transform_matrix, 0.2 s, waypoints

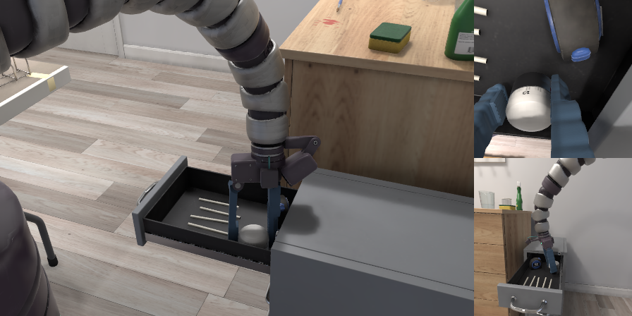R 545 203 29, -9 -22 -97, 93 -37 0, 61. Camera 202 -450 720, 33 77 -55, 92 -40 -2
matrix: 0.363 0.928 -0.088 0.545 0.902 -0.374 -0.218 0.203 -0.235 0.000 -0.972 0.029; gripper: 0.061

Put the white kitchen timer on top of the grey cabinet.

matrix: 0.363 0.927 -0.090 0.545 0.901 -0.374 -0.218 0.204 -0.236 -0.002 -0.972 0.029; gripper: 0.021
